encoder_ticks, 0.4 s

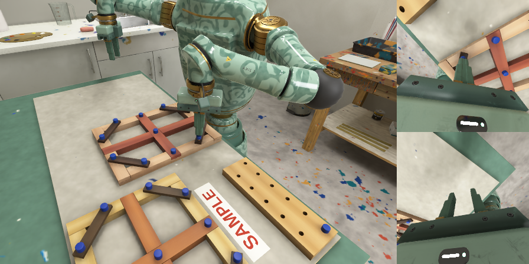R joints 120 68 -90 131 -116 121 79, 386 -278 140, 0 -1 -100, -84 -55 0, 36. L joints 86 57 -67 118 133 -129 -40, 455 261 71, 0 0 -100, 57 -82 1, 0. Torso joints 240. Base. Camera 839 612 454, -59 -54 -60, -68 73 1
3412,2819,1022,3533,723,3428,2946,36,3031,2696,1291,3394,3563,585,1591,0,240,0,0,2048

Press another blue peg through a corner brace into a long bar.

3412,2819,1022,3533,723,3428,2946,36,3019,2695,1293,3394,3550,591,1585,0,240,0,0,2048
